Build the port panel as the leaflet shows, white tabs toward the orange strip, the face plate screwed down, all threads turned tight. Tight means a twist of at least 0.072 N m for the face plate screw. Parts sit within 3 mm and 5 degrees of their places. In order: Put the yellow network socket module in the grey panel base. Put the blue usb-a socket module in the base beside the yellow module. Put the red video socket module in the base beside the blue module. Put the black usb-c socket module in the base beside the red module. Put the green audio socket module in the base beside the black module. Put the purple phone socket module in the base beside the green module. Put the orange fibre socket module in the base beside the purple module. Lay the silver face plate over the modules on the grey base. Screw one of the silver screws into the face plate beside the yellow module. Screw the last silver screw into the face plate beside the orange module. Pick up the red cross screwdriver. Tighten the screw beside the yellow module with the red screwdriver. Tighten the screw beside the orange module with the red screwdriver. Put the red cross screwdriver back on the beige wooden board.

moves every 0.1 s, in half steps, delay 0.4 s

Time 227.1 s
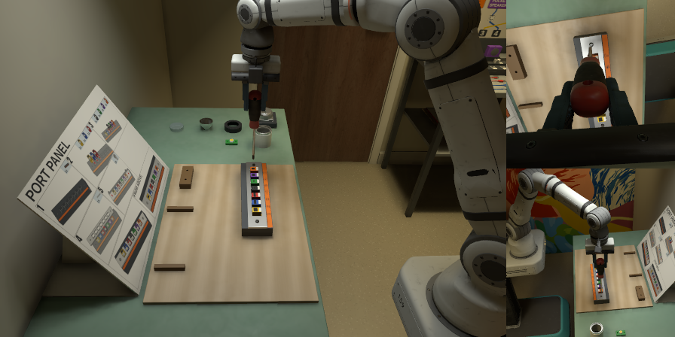C536 R505608463500600500600500503031e573536401

R485500492498402500500
R485500492500402500500
R485498492500402500500
R485498492500404500500
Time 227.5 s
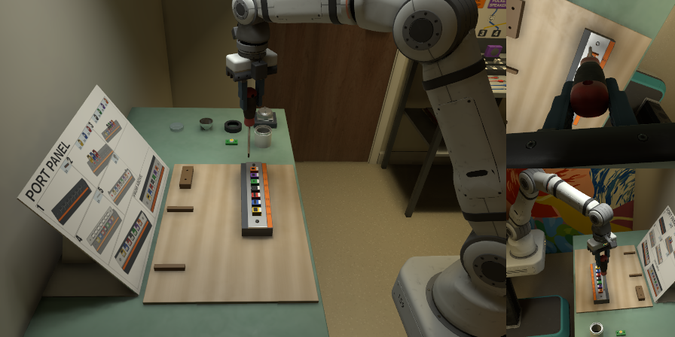C536 R502606462500600500582500557031e572537401

R485498492500404500500
R485498490500402500500
R483498490500402500500
R480500485502404498500
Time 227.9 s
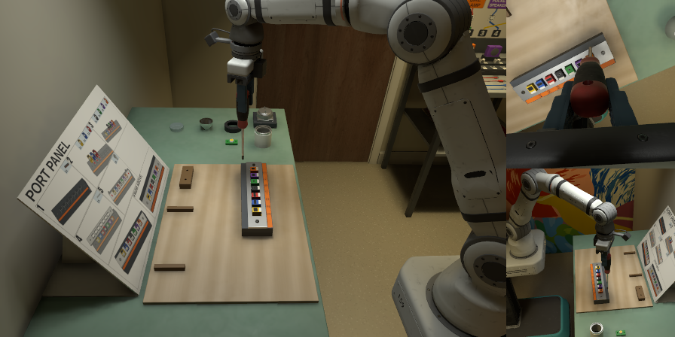C536 R499606460500600500524500597031e570538401

R471500474507410495500
R463502459513414492500
R455508444522420489500
R456512434528426488500
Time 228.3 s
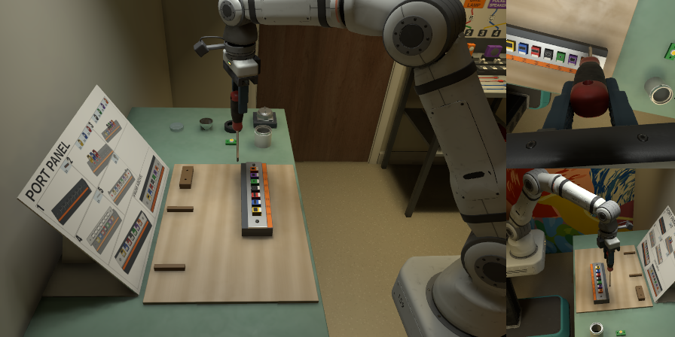C536 R495606458500600500455500589031e568538400

R467520431534434488500
R478530435533442492500
R489542448525460495500
R495550465515476496500
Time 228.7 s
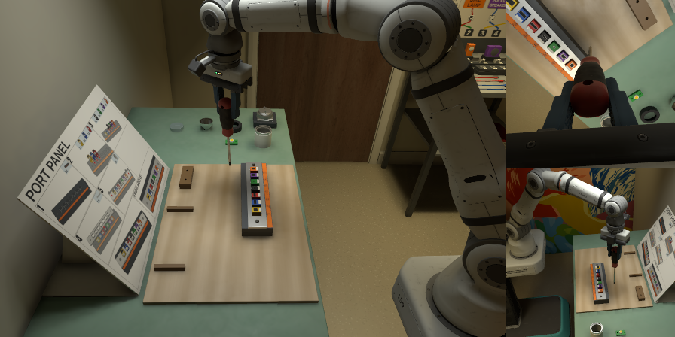C536 R488607450503599511411498545031e564538394

R497556479506488497500
R498558482
R502554470
R502548456
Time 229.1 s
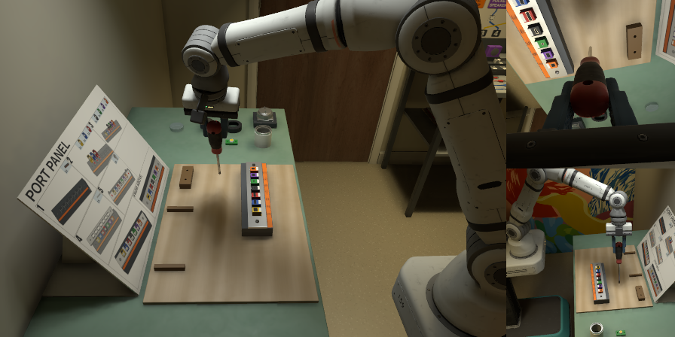C536 R483613437500594534400499505031e566534383

R501548444
R499554443
R499556443
R501560448
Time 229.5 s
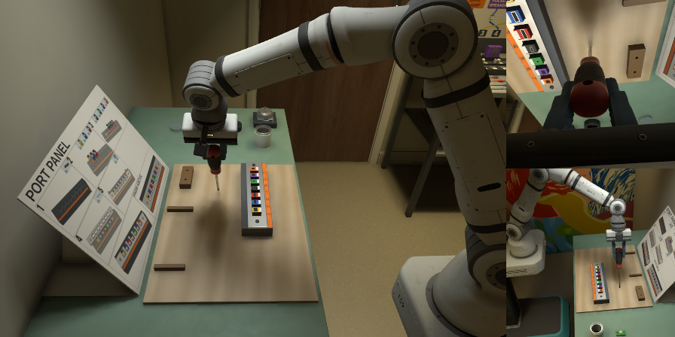C536 R482625432500593537400500499032e563535381

R500566452
R499568460
R500568468498500500500
R501564474
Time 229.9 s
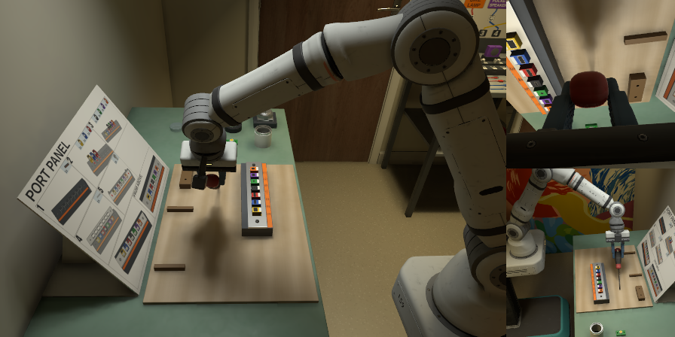C536 R482635420500592539400500499032e561535377

R501554480
R500542484
R501528490
R501516496
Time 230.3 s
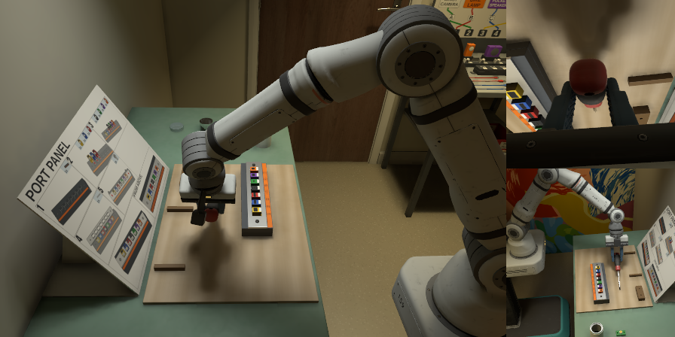C536 R483649411500592538400500500032e555539375

R500506498498500502500
hold
hold
R500500500498500500511
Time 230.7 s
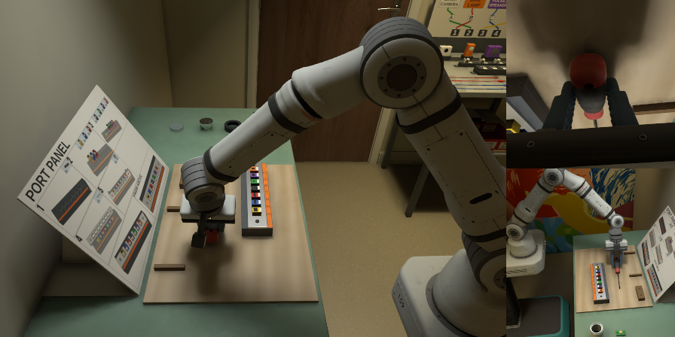C536 R483658408500592538400500500032e551542374

hold
hold
hold
R500498500
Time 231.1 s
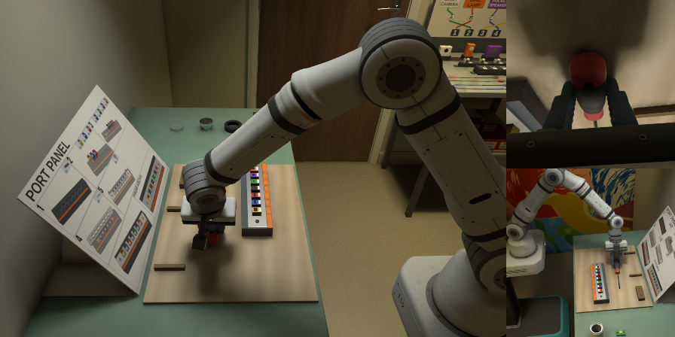C536 R483659408499592538400500500032e551542374

R500490498
R501478496
R503460492
R510446487497498504505
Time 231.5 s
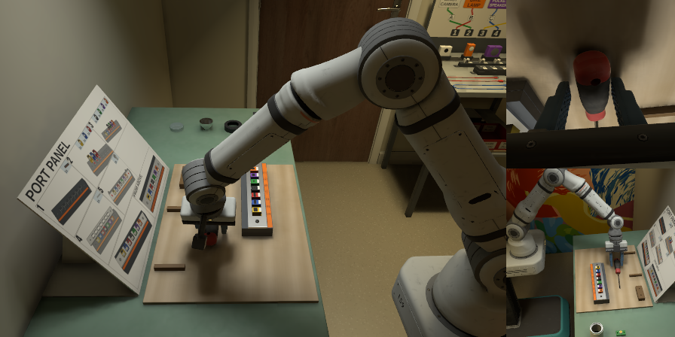C536 R483659408500593538400500500043e551542374

R529434482492498511500
R549426478487496521510
R570420473482494528500
R581418470479494534505
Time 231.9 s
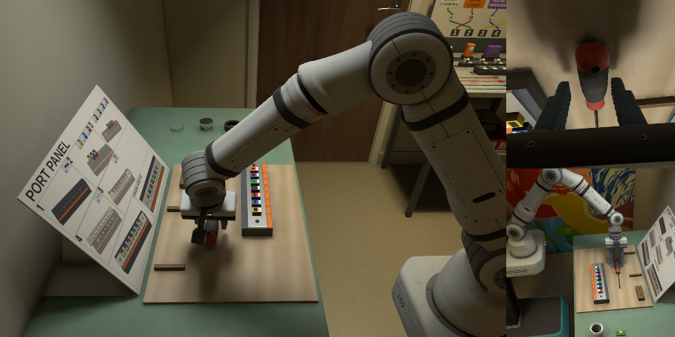C536 R483653407499593537400499499043e553540373

R585418469479494534500
R581424470480494532500
R561442478485494524500
R538460485490496517500
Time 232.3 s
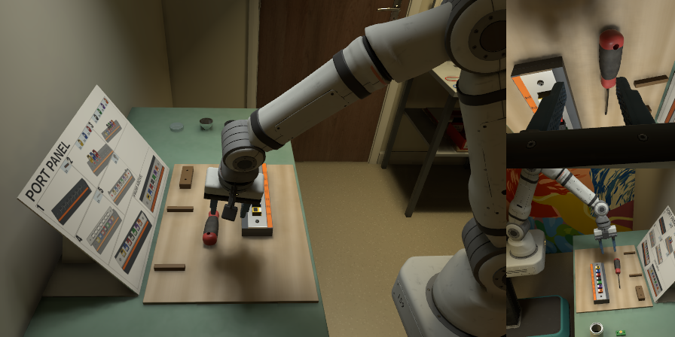C536 R494637402482595528402483497057e573528371

R517482492493498507500
R504494499498500502503
R500500500
hold
